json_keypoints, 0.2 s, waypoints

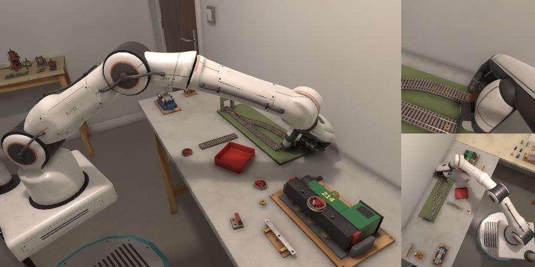R 714 -430 13, 13 39 -91, 94 -35 -2, 14, tips 25 41 155, 25 92 156, 9 62 105, -14 57 93, -30 56 84. Base. Camera 6 -746 541, 56 64 -54, 71 -70 -8
{"arm": {"points": [699.1, -476.8, 122.7, 698.1, -424.2, 13.5, 730.2, -436.2, 12.8], "thumb": [24.6, 41.2, 154.7], "index": [24.7, 91.7, 156.4], "middle": [9.0, 61.8, 104.5], "ring": [-13.9, 57.1, 92.9], "little": [-30.4, 55.5, 83.9]}, "base": [0.0, 0.0, 0.000]}

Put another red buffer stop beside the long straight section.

{"arm": {"points": [699.0, -476.9, 130.7, 695.5, -423.3, 21.6, 732.7, -437.2, 20.8], "thumb": [23.6, 37.2, 154.7], "index": [23.7, 95.7, 156.4], "middle": [8.9, 61.6, 104.6], "ring": [-13.9, 57.1, 93.2], "little": [-30.1, 55.6, 84.1]}}
